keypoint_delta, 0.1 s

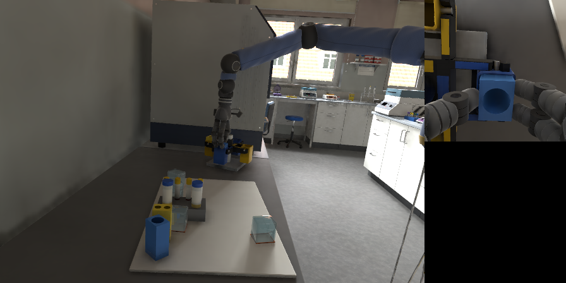R 66 329 1349, -1 100 -3, -41 -3 -91, 34, tips 0 -28 176, 15 28 178, -15 29 178. Base. Camera 463, 2 24 97, 100 -7 0

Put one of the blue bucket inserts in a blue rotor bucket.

R500499499502500505498500497t500498500i500502500m500502500 B500500500
